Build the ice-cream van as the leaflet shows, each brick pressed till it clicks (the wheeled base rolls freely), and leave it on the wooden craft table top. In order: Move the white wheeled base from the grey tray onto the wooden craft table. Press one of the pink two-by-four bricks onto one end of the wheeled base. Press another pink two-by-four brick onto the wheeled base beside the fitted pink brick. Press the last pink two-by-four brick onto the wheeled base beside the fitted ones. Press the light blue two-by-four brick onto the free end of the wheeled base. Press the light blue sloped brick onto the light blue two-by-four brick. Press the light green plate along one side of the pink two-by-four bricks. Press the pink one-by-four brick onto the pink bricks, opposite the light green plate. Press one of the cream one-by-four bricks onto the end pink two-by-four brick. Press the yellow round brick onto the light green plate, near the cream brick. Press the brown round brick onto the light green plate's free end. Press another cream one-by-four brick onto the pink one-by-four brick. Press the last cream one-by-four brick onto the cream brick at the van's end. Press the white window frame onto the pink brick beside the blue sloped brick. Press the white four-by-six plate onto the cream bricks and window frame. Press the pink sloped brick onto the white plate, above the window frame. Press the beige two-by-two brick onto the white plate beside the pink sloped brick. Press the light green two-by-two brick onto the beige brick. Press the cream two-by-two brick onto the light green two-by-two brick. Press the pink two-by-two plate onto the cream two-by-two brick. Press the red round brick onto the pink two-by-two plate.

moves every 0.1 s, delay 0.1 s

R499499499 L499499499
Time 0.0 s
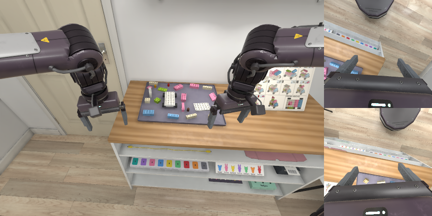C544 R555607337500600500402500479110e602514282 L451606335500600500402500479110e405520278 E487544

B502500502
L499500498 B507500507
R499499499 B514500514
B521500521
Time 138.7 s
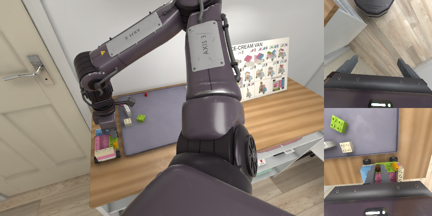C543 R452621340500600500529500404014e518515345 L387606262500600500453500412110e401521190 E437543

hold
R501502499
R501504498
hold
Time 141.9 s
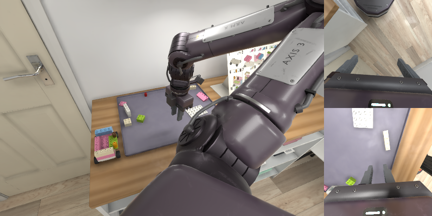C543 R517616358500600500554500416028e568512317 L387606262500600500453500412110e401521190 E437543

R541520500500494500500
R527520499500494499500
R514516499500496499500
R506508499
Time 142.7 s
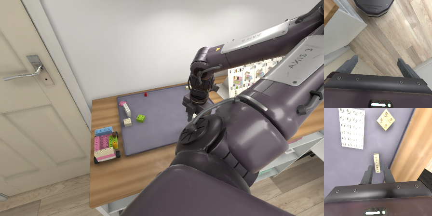C543 R533626358500600500562500422028e573513312 L387606262500600500453500412110e401521191 E437543

R499510501
R499515500
R499517499
R501513499
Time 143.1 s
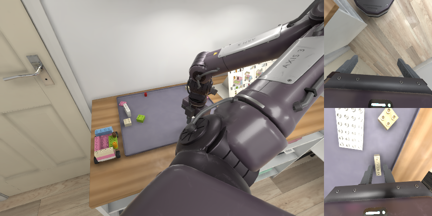C543 R532632359500600499562500422028e573515315 L387606262500600500453500412110e401521190 E437543

R501507499
R500503499
R500501499
hold
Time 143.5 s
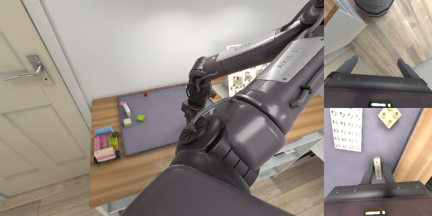C543 R532635359500600499562500422028e572517317 L387606262500600500453500412110e401521190 E437543

hold
R500499499501499500472
hold
R500499498500500500500
hold
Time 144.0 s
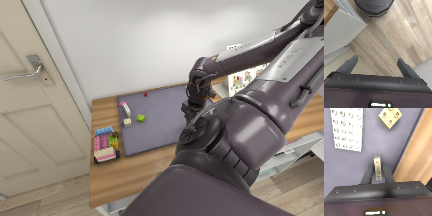C543 R532635359500600500563500422023e572517317 L387606262500600500453500412110e401521190 E437543

hold
R501499499
R501498499
R499490499500497500500
R494481499500493500500
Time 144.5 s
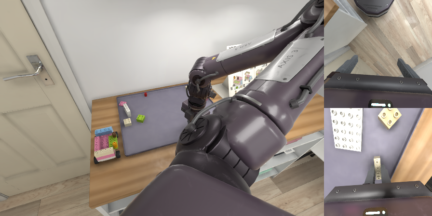C543 R532634359500600500563500422014e572517317 L387606262500600500453500412110e401521190 E437543

R482475499500489500500
R470472500500486500500
R461475498500485500500
R455480497500485500500
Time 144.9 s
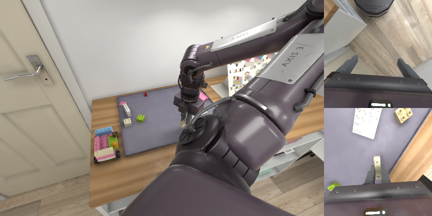C543 R520622359500600500578500437014e570514318 L387606262500600500453500412110e401521191 E437543

R452484495500485500500
R451487493500485501500
R451489491500485501500
R452490489500485500500e472513532
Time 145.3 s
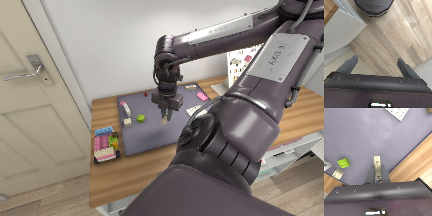C543 R501617357500600500589500455014e565517327 L387606262500600500453500412110e401521190 E437543

R451492487500485500500e466508530
R451493484500485501500e462507527
R453493483500486501500e459495518
R455494482500486501500e454483509
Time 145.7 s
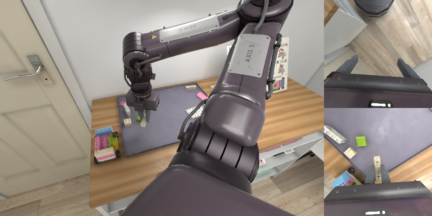C543 R479614352501600500597499476014e551521340 L387606262500600500453500412110e401521190 E437543

R454496479500485501500e451480503
R453497476500485501500
R454497474500485501500
R456498473500484501500
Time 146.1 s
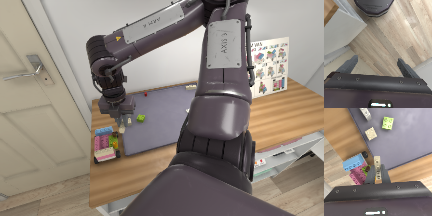C543 R459613343501600500600499498014e530513342 L387606262500600500453500412110e401521190 E437543

R459501472500484501500e455498498
R464502473500485501500e461510504
R474504480500487501500e470513505
R484505487500490501500e479511504
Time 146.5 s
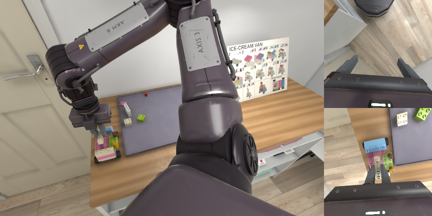C543 R442614332501600500598500521014e512512342 L387606262500600500453500412110e402521190 E437543

R492503493500494501500e488507502
Re494503500
R501499498
hold
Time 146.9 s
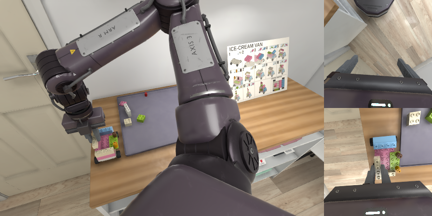C543 R438615329500600500596500529014e507515343 L387606262500600500453500412110e401521190 E437543

hold
R500501499
R500503499
R501504499
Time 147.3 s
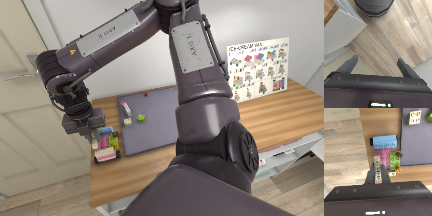C543 R438616329500600500596500529014e506515343 L387606262500600500453500412110e401521190 E437543

R501503499
R501502499
R501502499
R501502499
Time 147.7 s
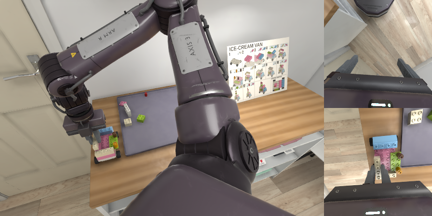C543 R438617329500600500596500529014e506516343 L387606262500600500453500412110e401521190 E437543

R501502499
R501504499
R501507498
R502510498
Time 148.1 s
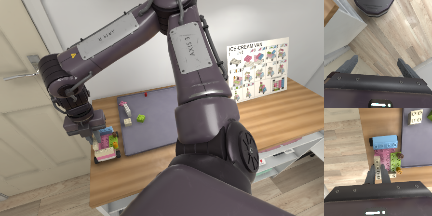C543 R438618330499600501596501528014e505516344 L387606262500600500453500412110e401521191 E437543

R502512498
R502509500
R502508499
R501505500
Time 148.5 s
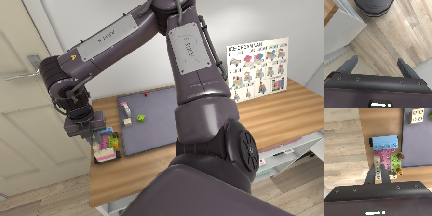C543 R438619330499600500596501529014e504516344 L387606262500600500453500412110e401521191 E437543

R501502500
R501501500
hold
hold
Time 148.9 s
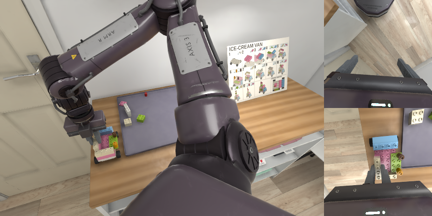C543 R438618329499600500596501529014e505516344 L387606262500600500453500412110e401521191 E437543

hold
hold
hold
R501501499499500499510
hold
